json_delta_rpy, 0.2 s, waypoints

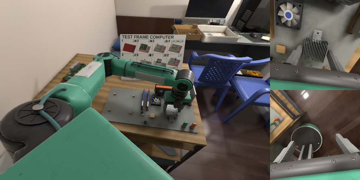R 442 -237 283, 0 0 -100, 0 -100 0, 110. L 507 124 46, 0 0 -100, 59 -81 0, 68. Base. Head 40 47. Camera 116 51 574, 52 44 -73, 64 -77 0

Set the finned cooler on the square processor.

{"right": {"position": {"x": -0.1, "y": -0.1, "z": 0.0}, "rotation": {"roll": 0.0, "pitch": -0.1, "yaw": 0.0}}, "left": {"position": {"x": -0.5, "y": -0.2, "z": -6.8}, "rotation": {"roll": 0.0, "pitch": -0.1, "yaw": 0.0}}}
